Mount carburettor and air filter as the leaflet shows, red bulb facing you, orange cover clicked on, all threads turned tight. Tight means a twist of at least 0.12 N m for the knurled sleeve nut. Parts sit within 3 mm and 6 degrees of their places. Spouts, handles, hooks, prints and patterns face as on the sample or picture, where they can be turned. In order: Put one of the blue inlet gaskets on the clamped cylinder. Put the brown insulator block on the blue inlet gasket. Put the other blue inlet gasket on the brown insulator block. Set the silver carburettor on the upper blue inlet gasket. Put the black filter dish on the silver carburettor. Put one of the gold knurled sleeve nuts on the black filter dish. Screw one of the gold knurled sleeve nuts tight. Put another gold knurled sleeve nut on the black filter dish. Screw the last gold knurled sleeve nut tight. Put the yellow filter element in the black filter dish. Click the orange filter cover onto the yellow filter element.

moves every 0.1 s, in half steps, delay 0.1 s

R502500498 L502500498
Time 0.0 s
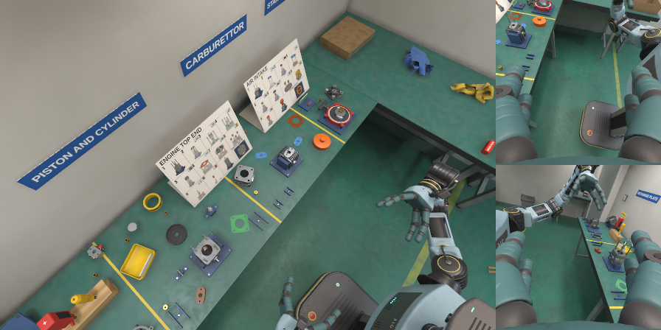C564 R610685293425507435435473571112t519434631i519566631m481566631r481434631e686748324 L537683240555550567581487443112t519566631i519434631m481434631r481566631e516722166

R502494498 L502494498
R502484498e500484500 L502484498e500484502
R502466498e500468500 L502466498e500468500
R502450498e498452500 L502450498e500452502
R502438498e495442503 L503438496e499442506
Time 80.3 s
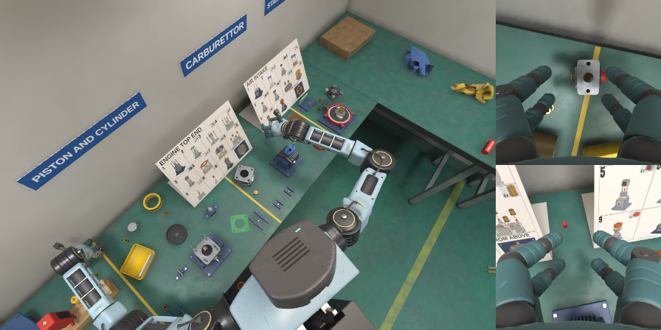C564 R521741418452567557577500564032t519476631i519524631m481524631r481476631e611696344 L335765276469593518549499587058t519537631i519463631m481463631r481537631e411718218

hold
hold
hold
L502498498
hold
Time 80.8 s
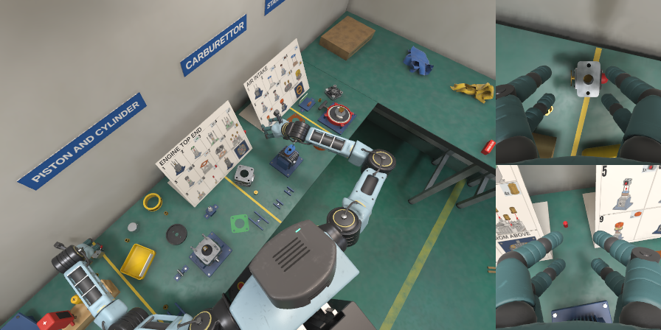C564 R521742417452567557576500565032t519476631i519524631m481524631r481476631e611696343 L335766277469593517548500588058t519537631i519463631m481463631r481537631e411718219

hold
L506510509
L508522518
L508532520
L507536516
L504538509
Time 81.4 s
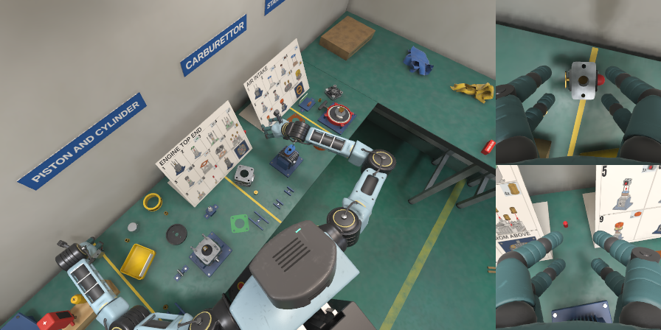C564 R521742417452567557576500565032t519476631i519524631m481524631r481476631e611696343 L335769279469593517548500588058t519537631i519463631m481463631r481537631e411719220

L504538503
L502534498
L502528498
L502518498
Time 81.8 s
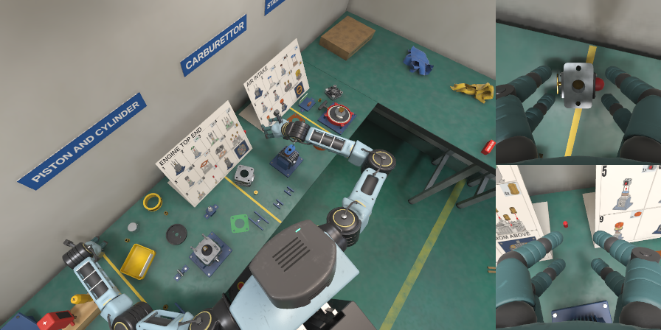C564 R521742417452567557576500565032t519476631i519524631m481524631r481476631e611696343 L336775281469593517548500588058t519537631i519463631m481463631r481537631e412720223

hold
hold
Lt500494500i500506500m500506500r500494500
Lt500488500i500512500m500512500r500488500
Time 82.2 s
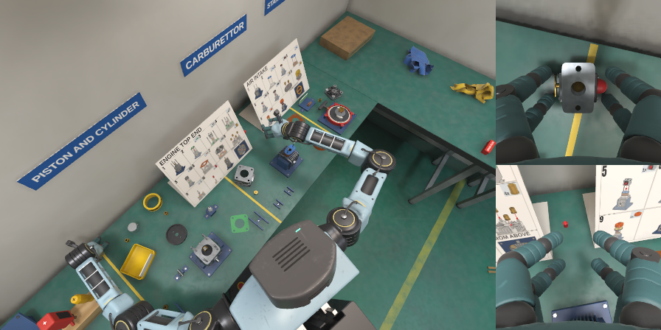C564 R521742417452567557576500565032t519476631i519524631m481524631r481476631e611696343 L336779281469593517548500588058t519537631i519463631m481463631r481537631e413721223

Lt500488500i500512500m500512500r500488500
Lt500498499i500504499m500504499r500496499
Lt500494498i500512497m500512497r500489497
Lt500486495i500523492m500523492r500478492
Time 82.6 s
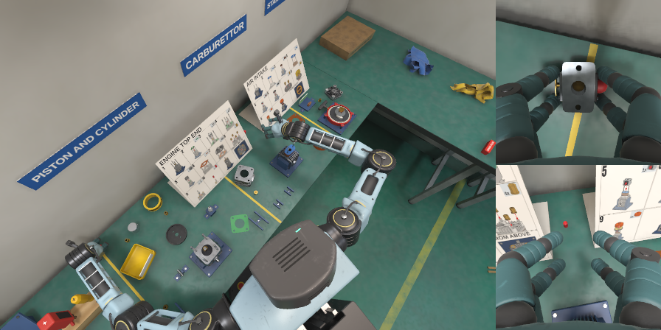C564 R521742417452567557576500565032t519476631i519524631m481524631r481476631e611696343 L336778281469593517548500588039t519528631i519472631m481472631r481527631e413721223

Lt500481493i500529489m500527489r500472489
Lm500523491
Lm500520492r500478491
Li500528489r500479492
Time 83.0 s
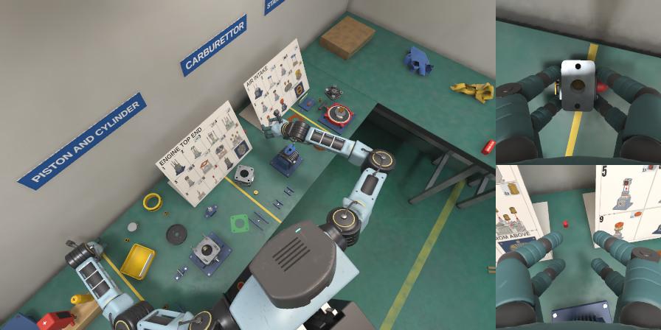C564 R521742417452567557576500565032t519476631i519524631m481524631r481476631e611696343 L336779281469593517548500588035t519525629i519474630m481479629r481521629e413721223

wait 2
L503474496
L505450497e498494489
L511426494
R502498498 L523412488
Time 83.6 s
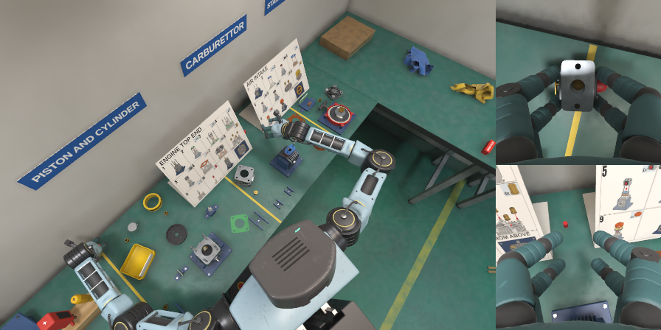C564 R521742417452567557576500565032t519476631i519524631m481524631r481476631e611696343 L336775280469593517548500588035t519525629i519474630m481479629r481521629e412720222

L534398483
L545386479
L550380478
L552378476e494470460
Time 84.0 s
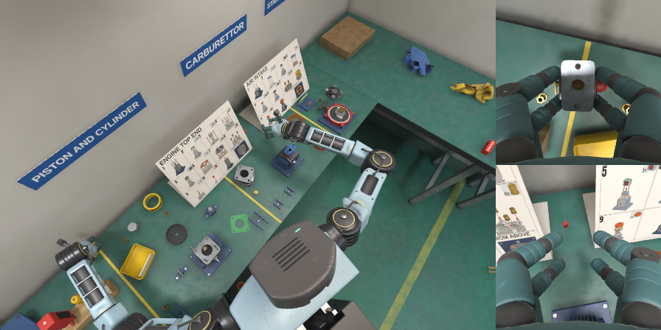C564 R521742418452567557576500565032t519476631i519524631m481524631r481476631e611696343 L340761279468593517548500588035t519525629i519474630m481479629r481521629e411717214

L552378478e494470468
L550380478e495470476
L547390479e493470484
L541402480e494474491
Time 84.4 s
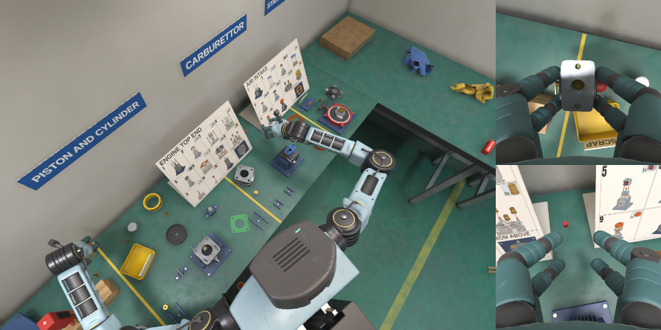C564 R521742417452567557576500565032t519476631i519524631m481524631r481476631e611696344 L349737275468593517548500588035t519525629i519474630m481479629r481521629e410711207

L534422485
L525440487
L516464493t499483495i500529488
hold
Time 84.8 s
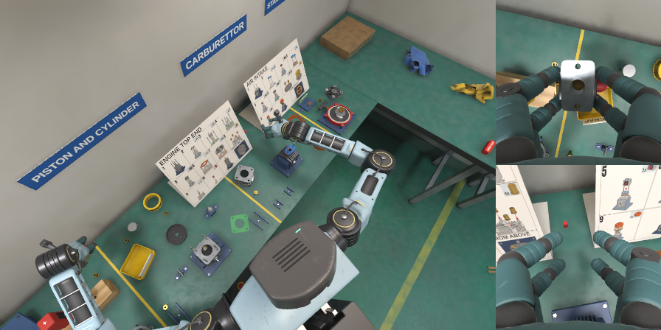C564 R521742417452567557576500565032t519476631i519524631m481524631r481476631e611696344 L355723272468593517548500588035t519525629i519474630m481479629r481521629e409707205

hold
hold
hold
R502490498e498486502 L503490496e500492500
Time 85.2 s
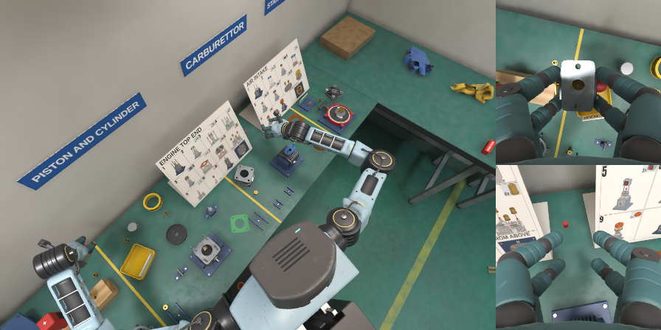C564 R521742418452567557576500565032t519476631i519524631m481524631r481476631e611696344 L356721272469593517548500588035t519525630i519474630m481479629r481521629e409707205

R502474498e498470502 L503474496e500476500
R502454498e498458502 L503454496e500462502
R502444498e498454502 L502442498e499454506
R502444498e498454502 L502444498e499454506
